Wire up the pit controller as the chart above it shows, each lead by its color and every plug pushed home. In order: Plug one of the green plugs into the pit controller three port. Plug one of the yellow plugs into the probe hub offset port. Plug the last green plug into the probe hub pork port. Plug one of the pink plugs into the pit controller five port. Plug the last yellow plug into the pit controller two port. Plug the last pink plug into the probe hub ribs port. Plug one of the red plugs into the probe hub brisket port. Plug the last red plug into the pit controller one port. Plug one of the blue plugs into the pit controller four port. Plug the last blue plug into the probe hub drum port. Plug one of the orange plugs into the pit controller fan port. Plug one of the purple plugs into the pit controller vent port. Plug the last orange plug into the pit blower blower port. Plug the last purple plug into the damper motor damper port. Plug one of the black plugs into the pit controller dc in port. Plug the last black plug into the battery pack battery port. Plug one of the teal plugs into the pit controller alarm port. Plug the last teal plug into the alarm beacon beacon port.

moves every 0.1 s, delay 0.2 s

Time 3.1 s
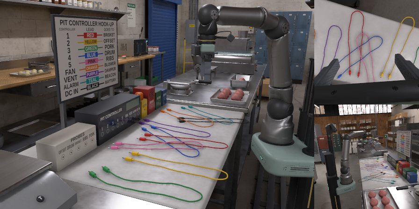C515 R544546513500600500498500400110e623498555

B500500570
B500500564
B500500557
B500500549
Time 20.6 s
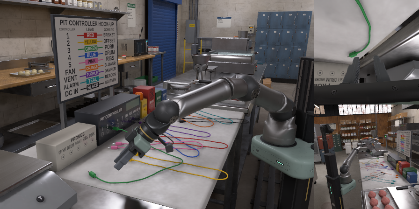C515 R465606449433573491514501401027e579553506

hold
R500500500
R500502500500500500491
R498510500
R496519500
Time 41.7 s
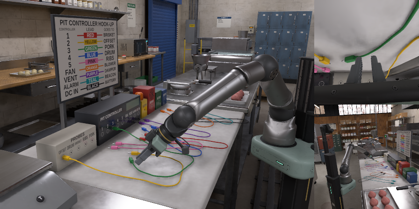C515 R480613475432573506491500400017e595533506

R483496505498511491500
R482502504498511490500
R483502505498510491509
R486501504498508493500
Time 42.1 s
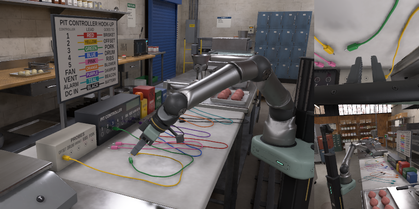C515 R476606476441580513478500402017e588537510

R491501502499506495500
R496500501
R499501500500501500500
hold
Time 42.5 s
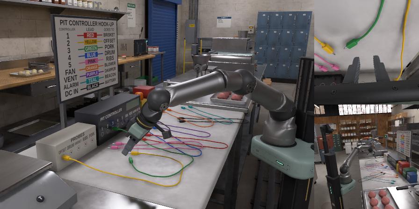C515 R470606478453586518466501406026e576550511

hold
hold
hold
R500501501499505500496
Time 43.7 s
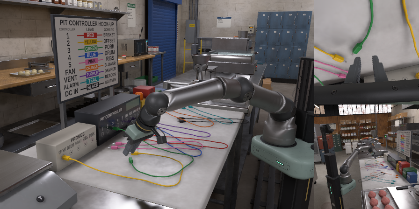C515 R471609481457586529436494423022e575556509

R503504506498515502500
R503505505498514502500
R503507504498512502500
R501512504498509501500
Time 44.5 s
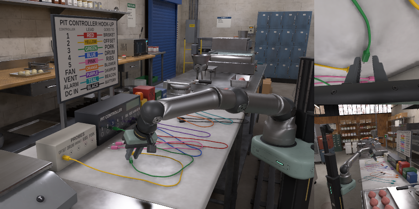C515 R473616485466586538414488451022e571566509

R499502500
hold
R500500500500500500478
R500500500
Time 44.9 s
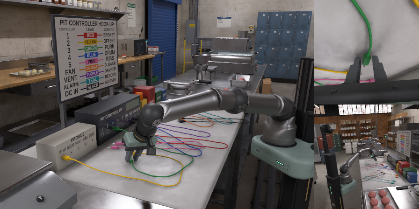C515 R473618485466586538414488451022e571567509

hold
hold
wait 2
R494492504499496502500
R488483508497492503500
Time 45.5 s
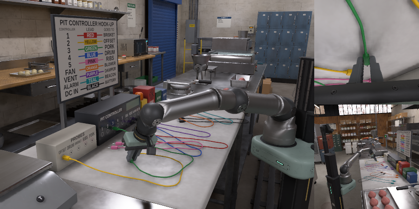C515 R473617485466586538414488451012e571567509

R483478512495488504500
R478480514494485506500
R476485516494484506500
R476491516494484506500
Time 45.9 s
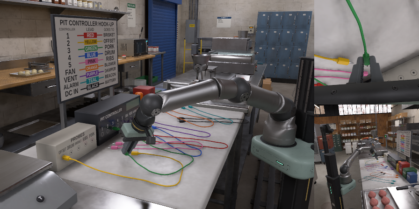C515 R467610490457586528422481440012e573556511

R475497517494484506500
R475499517494484506500
R474501518493484506500
R475501517494485506500
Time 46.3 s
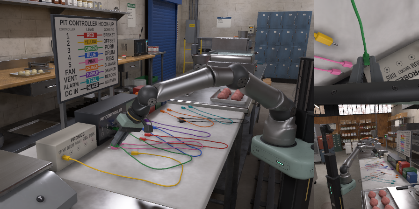C515 R456607497445583508442468425012e573545520

R479501515495488505500
R481502512496491503500
R482502510498495502500
R484503509499498501500
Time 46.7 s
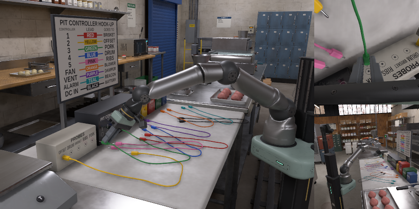C515 R446608504439578490460458418012e568543533

R491502504499499501500
hold
hold
R499500500
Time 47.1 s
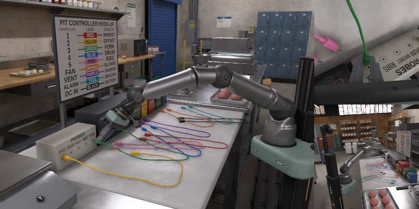C515 R440609507438577486464456418012e563548538

R498499500
R497499500500499500500
R496500501
R495500502
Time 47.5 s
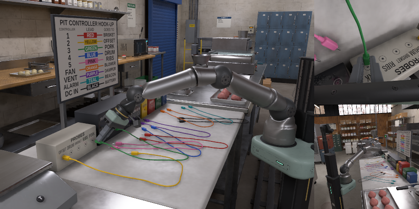C515 R440608507438577486464456418012e563549538

R495500502
R495500502
R494500503
R494500503
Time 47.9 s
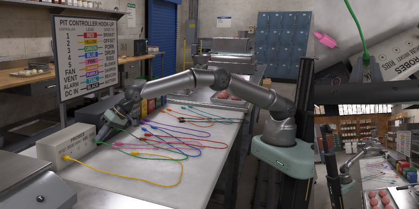C515 R438608507438577485465456417012e561551539

R494500504
R493501505
R492501506
R491501506
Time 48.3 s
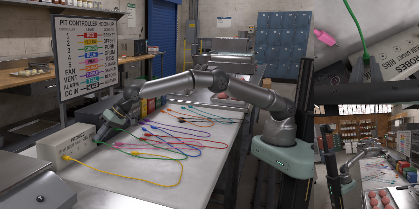C515 R437608508439578485465456417012e560553540

hold
hold
R496501503
R497501501
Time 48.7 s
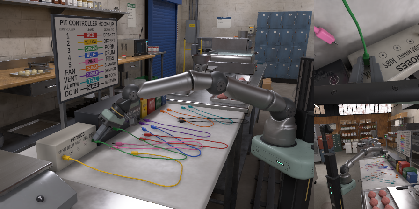C515 R436608508439578484465456417012e559555540

R499501500
R499501500
hold
hold
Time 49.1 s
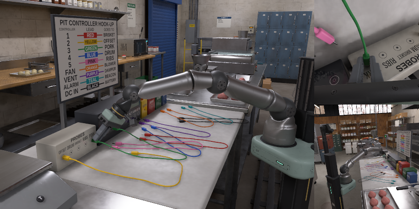C515 R436608508438577485465456417012e560554540

R499500500501500500515
hold
hold
hold
R502497500
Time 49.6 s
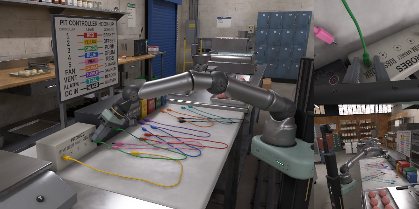C515 R436608508438577486465457417027e559555540

R508490501
R515485504501499499500
R521485509505496498500
R523490513509493496500
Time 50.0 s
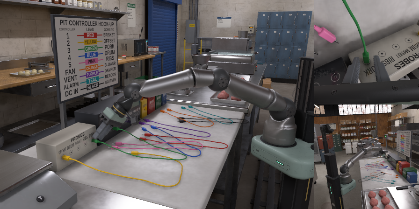C515 R438605509438577486465457417027e561551540

R522498514511491494500
R518505515512490493500
R516508516513489493500
R516507516513489494500
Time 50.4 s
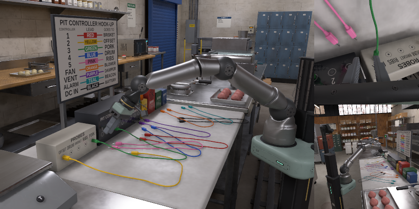C515 R448602514445583490473471408027e567540542

R517507515513490493500
R515507514512491494500
R512505511510492495500
R508503508507495497500
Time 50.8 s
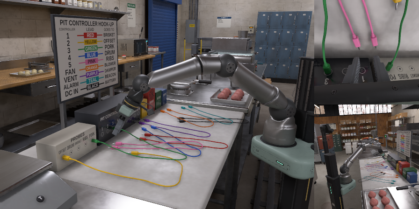C515 R455606521454589499487492401027e568537543

R504502504503498498500
hold
R500500500
hold
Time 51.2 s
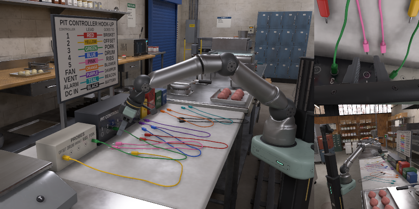C515 R458607524458591503493501400027e569536543

R499504500
R498515500500498500500
R497523500500497500500
R497522500499498500500
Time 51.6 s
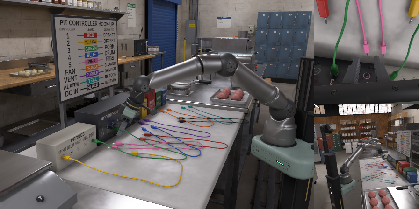C515 R458608524458591503493501400027e569536543

R498517499499498501500
R499512499
R500507500
hold
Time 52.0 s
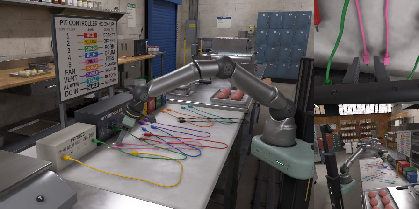C515 R457617524457590501497500400027e567539544

hold
R500500499500500500473
hold
R500500500
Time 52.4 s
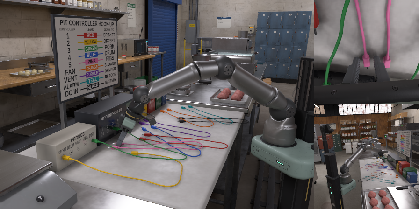C515 R457618524457590501497500400027e566540544

hold
hold
hold
R501487505500502500500
R503473511500504500500
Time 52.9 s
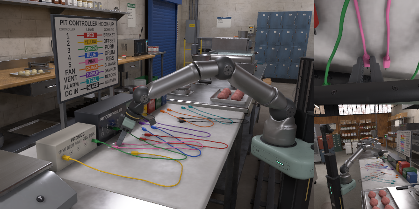C515 R457619524457590501497500400012e566540543

R507463520500507500500
R510462528500510500500
R514471537501514500500
R518485544501517500500
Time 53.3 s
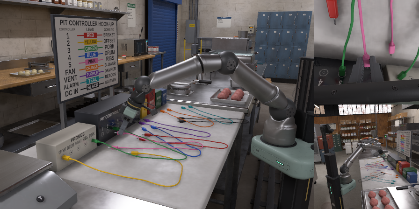C515 R459606530457590504489500401012e570534545

R518499548500516500500
R515508547500514500500
R506516538501509500500
R498519527
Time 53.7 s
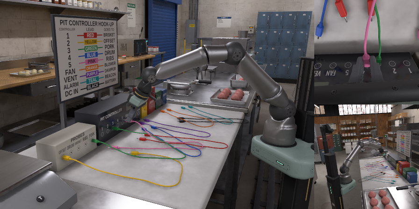C515 R466601550459590515466500406012e577525548

R491516518
R488510511
R491504505
hold
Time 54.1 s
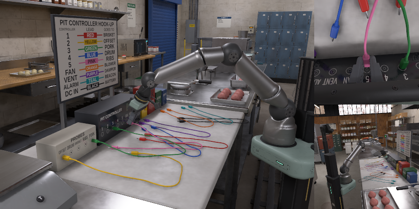C515 R465608561460590518461501408012e575526552

hold
hold
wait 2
R499500501
R498501502499501500500
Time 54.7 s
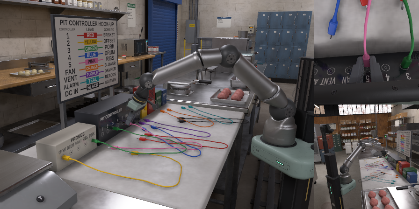C515 R463609562460590518461501408012e573528552

R497501502
R496501502
R496500502
R496499502
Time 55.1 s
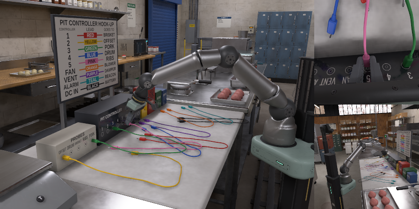C515 R462609563460590517460500408012e572529553

R495499502
R494499503
R493499503
R493499503
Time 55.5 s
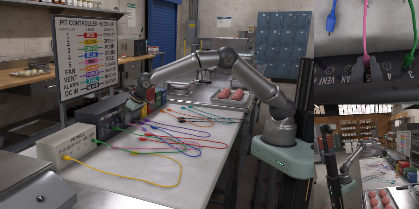C515 R461609563461590517460500408012e571530554

R492500504
R491500504
R492500504
hold
